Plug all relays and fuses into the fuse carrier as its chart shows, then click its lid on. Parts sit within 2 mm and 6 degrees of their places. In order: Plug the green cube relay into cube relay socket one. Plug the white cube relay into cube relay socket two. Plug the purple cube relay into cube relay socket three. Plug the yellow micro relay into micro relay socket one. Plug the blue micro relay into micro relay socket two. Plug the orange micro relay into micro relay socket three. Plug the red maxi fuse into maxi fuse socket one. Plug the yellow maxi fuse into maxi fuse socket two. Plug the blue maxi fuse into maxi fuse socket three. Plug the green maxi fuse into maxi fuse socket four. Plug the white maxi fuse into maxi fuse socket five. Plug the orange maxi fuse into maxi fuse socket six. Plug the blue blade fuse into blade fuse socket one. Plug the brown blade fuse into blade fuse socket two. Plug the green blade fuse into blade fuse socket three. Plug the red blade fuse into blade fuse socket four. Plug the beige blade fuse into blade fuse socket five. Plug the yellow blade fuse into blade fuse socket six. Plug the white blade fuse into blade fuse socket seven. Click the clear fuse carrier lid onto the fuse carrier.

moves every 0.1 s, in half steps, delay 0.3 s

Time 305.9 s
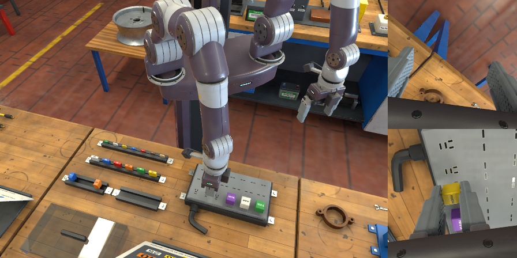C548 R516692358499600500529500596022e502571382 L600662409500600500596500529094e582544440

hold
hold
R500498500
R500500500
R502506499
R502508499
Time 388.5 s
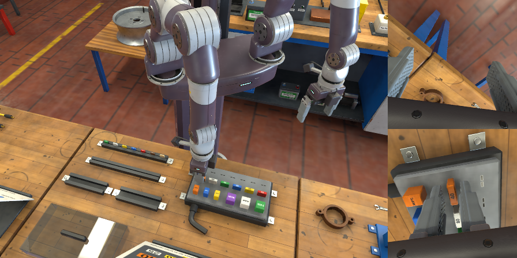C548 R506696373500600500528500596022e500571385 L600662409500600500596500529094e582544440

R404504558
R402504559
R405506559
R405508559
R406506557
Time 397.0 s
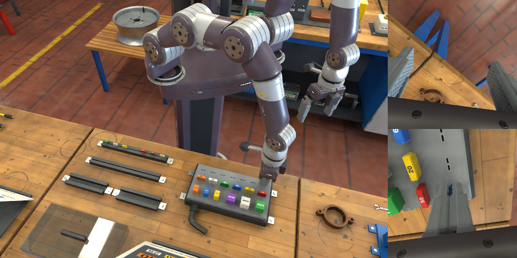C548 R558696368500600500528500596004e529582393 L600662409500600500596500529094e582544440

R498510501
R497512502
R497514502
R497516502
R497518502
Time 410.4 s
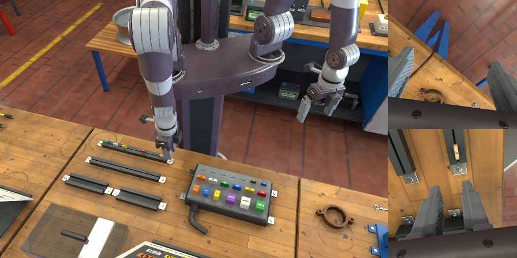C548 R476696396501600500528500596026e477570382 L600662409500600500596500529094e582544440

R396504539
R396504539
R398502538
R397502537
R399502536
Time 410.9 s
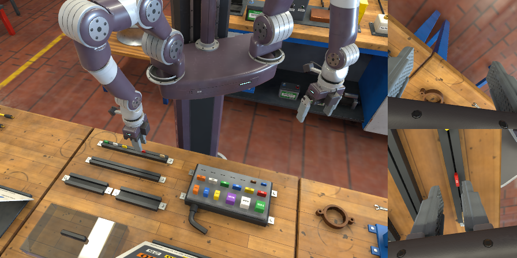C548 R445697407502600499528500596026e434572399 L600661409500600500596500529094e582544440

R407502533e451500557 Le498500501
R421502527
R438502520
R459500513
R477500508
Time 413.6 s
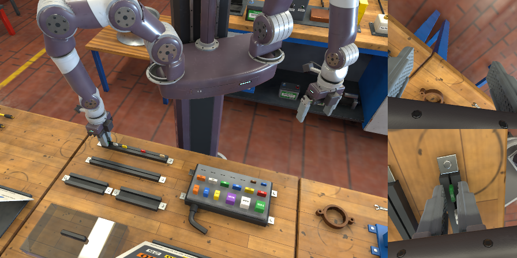C548 R414706418501600500528500596017e413580419 L599661409500600500596500529094e582544440

hold
R500498500
R500496500
R501486502
R503474501
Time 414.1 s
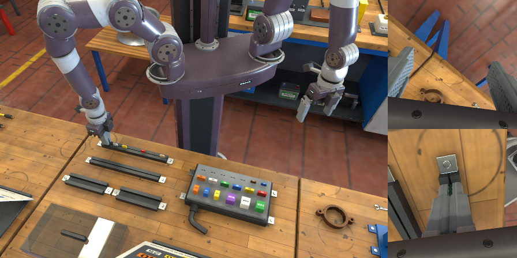C548 R414706418501600500528500596004e413580419 L599661409500600500596500529094e582544440

R508456498
R516444496
R534446488
R556456481500500500500
R577472474
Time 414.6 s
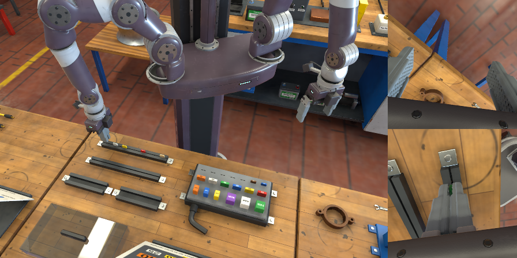C548 R415699417500600500528500596004e416575419 L599661409500600500596500529094e582544440

R593484467
R603492463
R606498464
R606500464
R606498464
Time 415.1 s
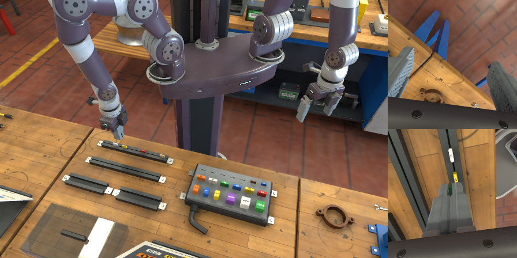C548 R433691411499600501529500596004e428565410 L600661409500600500596500529094e582544440

R604498465
R607500466
R606500464
R606498464
R604498465
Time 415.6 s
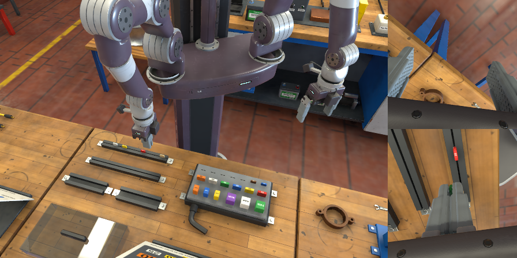C548 R462691401498600501529500596004e454566390 L600661409500600500596500529094e582544440

R606500464
R603500463
R602500462
R602502462
R602502462
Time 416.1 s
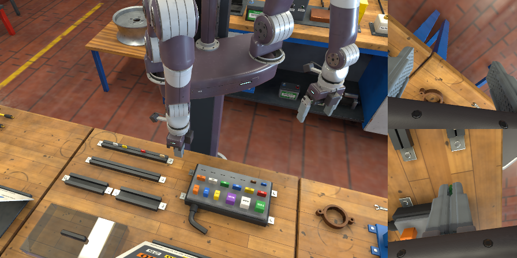C548 R490691391498600500529501596004e489565386 L600662409500600500596500529094e582544440

R605504462e566512504 Le498500501
R602506462e559518508
R600510463
R593512469
R579510473
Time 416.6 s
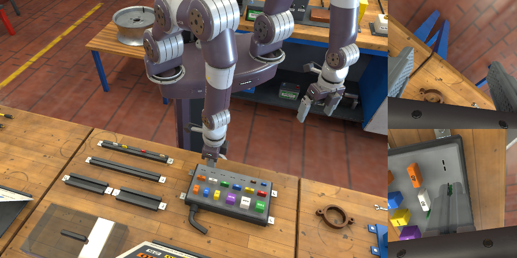C548 R518692382500600501529500596004e509566390 L600661409500600500596500529094e582544440

R561508478
R542506486
R523502492
R510500497
hold
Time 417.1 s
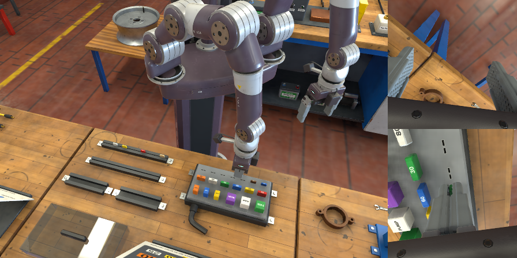C548 R539695374499600500529500596004e521573392 L600662409500600500596500529094e582545441

hold
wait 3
R495498503
hold
hold
hold
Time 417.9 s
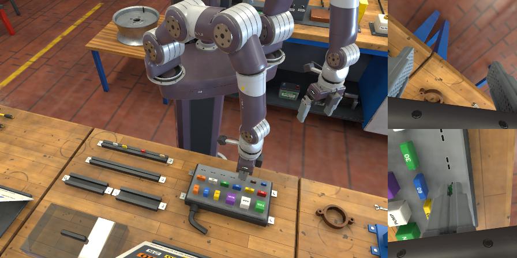C548 R541695373500600500529500596004e522574392 L600662409500600500596500529094e582545441

R500502500
R502506499
R503508501
R503508501
R503508501
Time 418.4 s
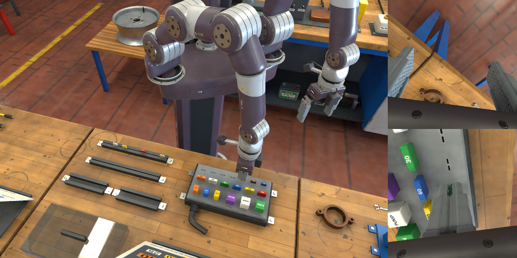C548 R541695373500600500529500596004e522574392 L600662409500600500596500529094e582545441

R503508498
R502508499
R500508500
R497510502
R497512502
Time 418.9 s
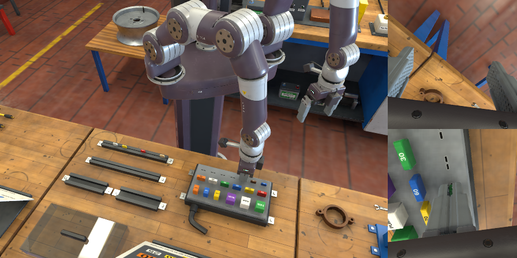C548 R542698373500600500528500596004e523576391 L600662409500600500596500529094e582545441

R497514502
R497514502
R497516502
hold
hold
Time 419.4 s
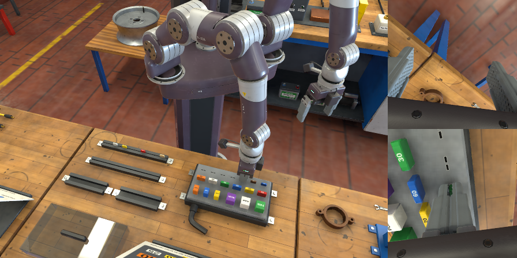C548 R542699373500600500528500596004e524578391 L600662409500600500596500529094e582545440

R498504501
R498500501500500500514
hold
hold
hold
R497494502
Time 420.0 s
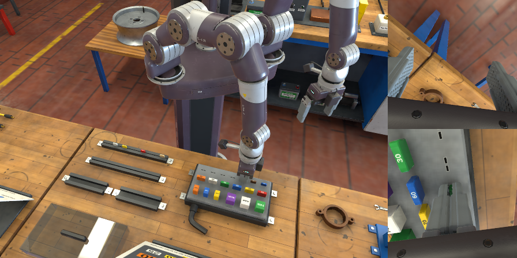C548 R543700373500600500528500596018e524578390 L600662409500600500596500529094e582545441

R495486503
R491478505
R470474512500500500503
R444476522500500500508
R420486533
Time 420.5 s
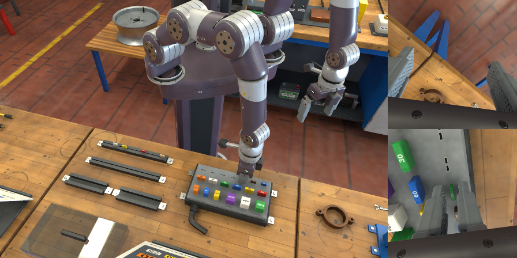C548 R542698373500600500528500596018e524577391 L600662409500600500596500529094e582545441

R404496537
R397500541
R397502541e453492478 Le498500501
R397504541e451498473
R397504541e440502474
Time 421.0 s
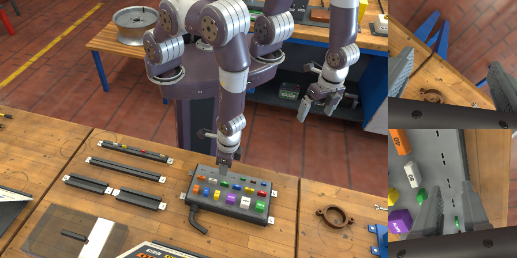C548 R523694380500600499529501596026e515570391 L600662409500600500596500529094e582545441

R396504544e429508480 Le502498495
R396504544e417510478
R395504542e406514474
R395504542e389516477
R397502541e374516487
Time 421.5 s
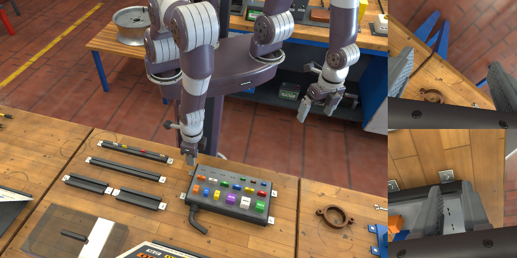C548 R496696390501600500528500596026e499569385 L600661409500600500596500529094e582545440

R399504540e363514500
R403504540e361514517
R411504538
R424502533
R440502524
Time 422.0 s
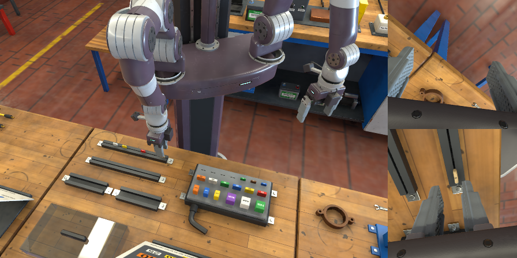C548 R468697401501600500528500596026e467573381 L600662409500600500596500529094e582545440

R460502515
R475502509
R489500504
R497498502
hold
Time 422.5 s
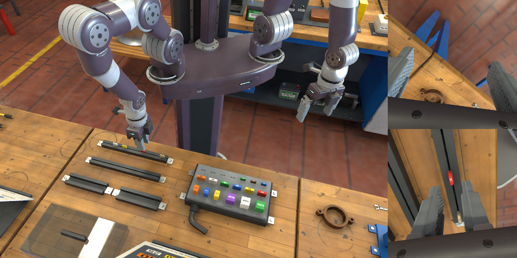C548 R452698407501600499528500596026e440574391 L600661409500600500596500529094e582545440

hold
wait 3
R503500501
hold
hold
hold
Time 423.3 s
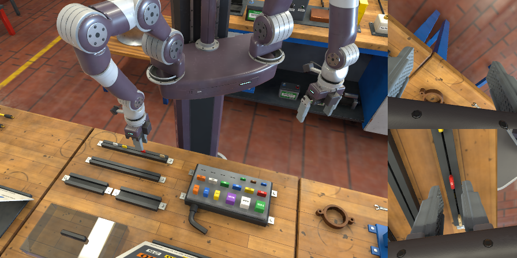C548 R451698407500600500528500596026e439574392 L600661409500600500596500529094e582545440

R500508500500500500497
R500520500
R500530500500500500496
R501536502500500500494
R501528502
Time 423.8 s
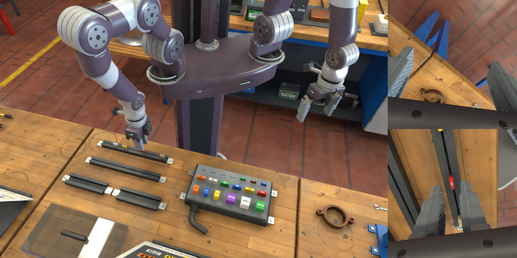C548 R451699407500600500528500596023e439575391 L600661409500600500596500529094e582545440

R501516502
R501506502
hold
hold
R499498503500500500483
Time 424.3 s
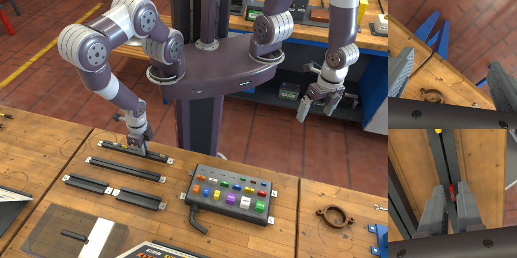C548 R451706407500600500528500596017e437584389 L600661409500600500596500529094e582545440

hold
hold
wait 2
R500488500
R503474501
R508456498
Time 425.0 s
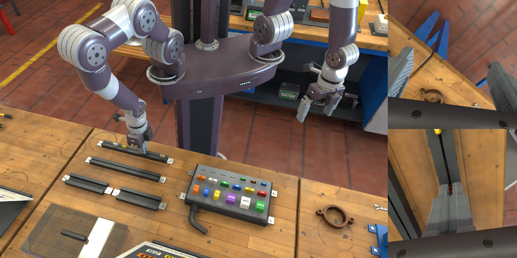C548 R451706407500600500528500596004e436584389 L600661409500600500596500529094e582545440

R516444496
R533446489
R553458480
R575472470
R594484464
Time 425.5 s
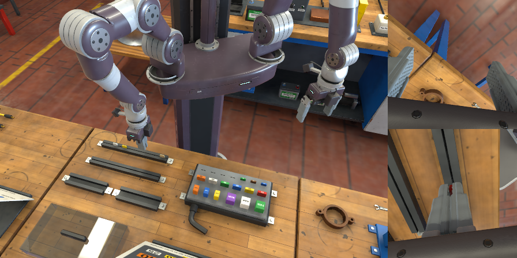C548 R453698406500600500528500596004e441574390 L600661409500600500596500529094e582545440

R601492460
R603496459
R602500462
R602500462
R602500462
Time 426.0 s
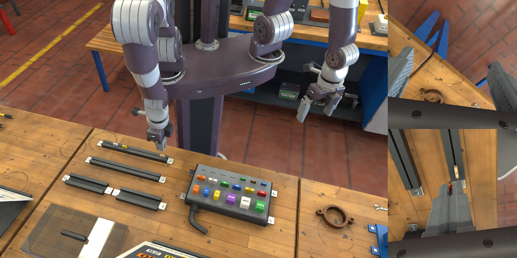C548 R474691398498600500529500596004e473566384 L600661409500600500596500529094e582545440

R601502460
R603506459
R601508460
R597510460e550520516 Le502500499
R589510462
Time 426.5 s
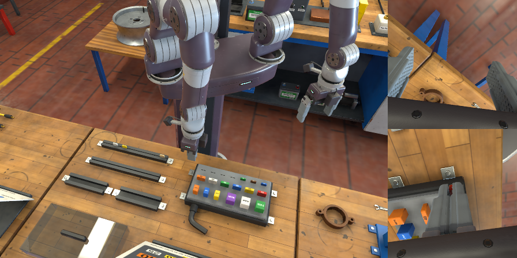C548 R504691387499600500529500596004e505565389 L600661409500600500596500529094e582545440

R578508471
R561508478
R541506484
R523504492
R510500497
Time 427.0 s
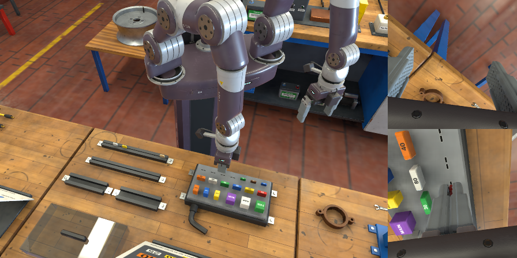C548 R526694378499600500529500596004e515570391 L600661409500600500596500529094e582545440

hold
hold
hold
R498500501
hold
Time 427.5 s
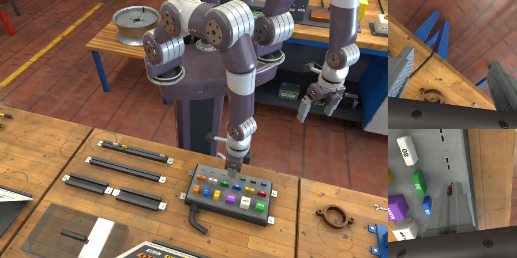C548 R533695376500600500528500596004e518572392 L600662409500600500596500529094e582545440

R500504500
R503508501
R503508501
R503508501
R503508498
R503508498
R500508500
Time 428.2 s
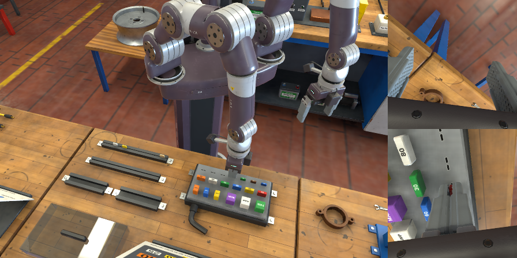C548 R533697376500600500528500596004e519574391 L600662409500600500596500529094e582545440

R498510501
R497512502
R497516502
R498516501
R498518501
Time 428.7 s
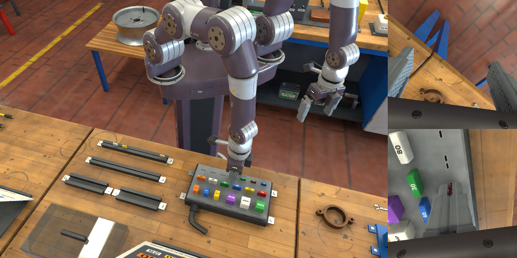C548 R534698375500600500528500596004e519575390 L600661409500600500596500529094e582545440

hold
hold
hold
R498506501
R498500501500500500514
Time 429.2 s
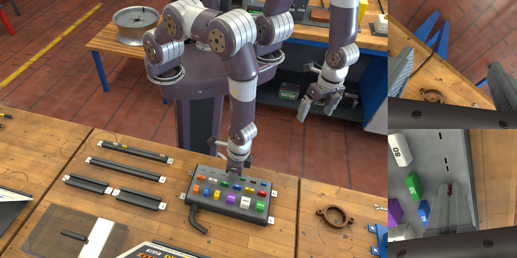C548 R534699375500600500528500596004e520576390 L600661409500600500596500529094e582545440

hold
hold
hold
R499496503
R497488502
